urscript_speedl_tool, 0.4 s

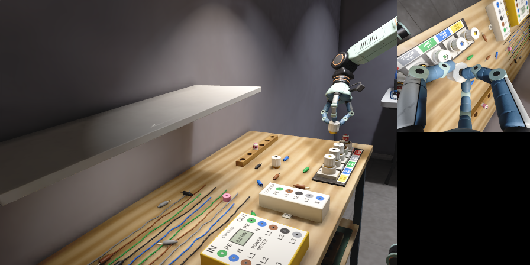R 483 346 1100, -36 76 -55, -93 -31 18, 20, tips 0 -25 146, 4 2 138, -18 16 145. Base. Camera 514, -3 30 95, 100 9 0

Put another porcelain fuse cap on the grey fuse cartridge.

speedl(in_tool([-0.060, -0.101, -0.005, -0.14, 0.09, -0.03]), a=5)
rq_move(229)
set_thumb([0.000, -0.022, 0.011])
set_index([0.025, 0.015, 0.014])
set_middle([-0.027, 0.020, 0.018])
set_base([0.000, 0.000, 0.000])
